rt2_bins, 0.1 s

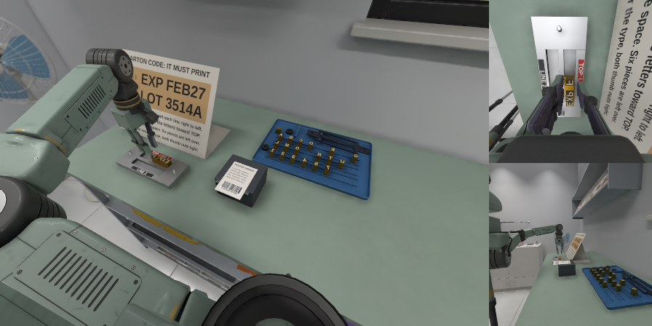R 565 482 903, 0 0 -100, 100 -10 0, 24. Base. Head 21 46. Camera 231 28 1319, 64 24 -73, 35 -94 0

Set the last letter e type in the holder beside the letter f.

0 133 116 136 128 128 128 205 128 128 128 128 128
